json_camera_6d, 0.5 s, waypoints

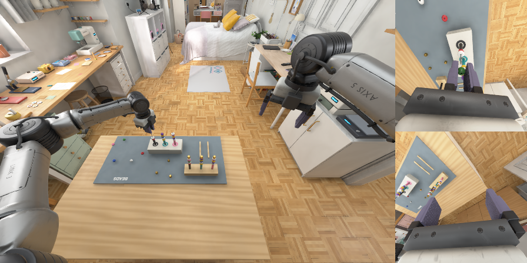R 256 -51 409, 0 66 75, 85 40 -35, 94. L -255 -13 698, 0 66 75, 35 -70 62, 15. Base. Camera 703, 0 -66 -75
{"right": {"position": [0.256, -0.051, 0.409], "rotation": [0.529, -0.636, 0.562, 0.849, 0.396, -0.350], "gripper": 0.094}, "left": {"position": [-0.255, -0.013, 0.698], "rotation": [-0.937, -0.262, 0.231, 0.349, -0.704, 0.619], "gripper": 0.015}, "base": [0.000, 0.000, 0.000]}

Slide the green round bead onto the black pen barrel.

{"right": {"position": [0.256, -0.051, 0.409], "rotation": [0.529, -0.636, 0.562, 0.849, 0.396, -0.350], "gripper": 0.094}, "left": {"position": [-0.256, 0.006, 0.718], "rotation": [-0.937, -0.262, 0.231, 0.349, -0.704, 0.619], "gripper": 0.011}, "base": [0.000, 0.000, 0.000]}
